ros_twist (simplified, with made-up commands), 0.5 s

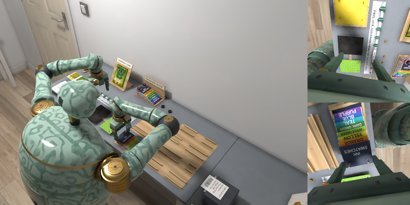R 384 49 55, 0 -1 -100, -100 -1 0, 80. L 463 306 161, 1 0 -100, 99 -16 1, 88. Base. Camera -183 -674 1096, 56 49 -67, 66 -75 0

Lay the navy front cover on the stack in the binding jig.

right_twist: {linear: {x: 0.001, y: 0.001, z: -0.004}, angular: {x: 0.00, y: 0.00, z: 0.00}}
right_gripper: {position: 0.095}
left_twist: {linear: {x: 0.000, y: 0.000, z: 0.000}, angular: {x: 0.00, y: 0.00, z: 0.00}}
left_gripper: {position: 0.088}
cmd_vel: {linear: {x: 0.000, y: 0.000}, angular: {z: 0.000}}
